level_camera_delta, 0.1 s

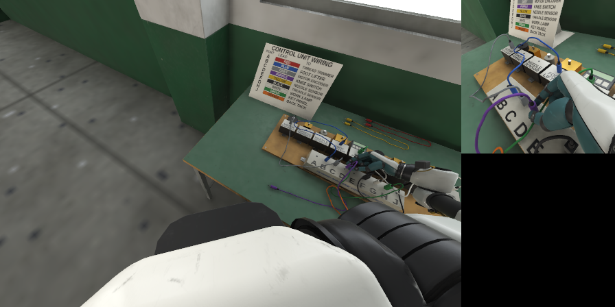R 518 593 294, -73 69 1, 4 2 100, 1, tips 15 36 125, 16 60 126, 6 44 64, -10 43 57, -22 42 52. Base. Head -12 57. Camera 688, 0 86 52, 100 0 0

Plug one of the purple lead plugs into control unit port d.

R499503500500500500499t501507498i501492498m500500500r500500500l500500500 B500500500
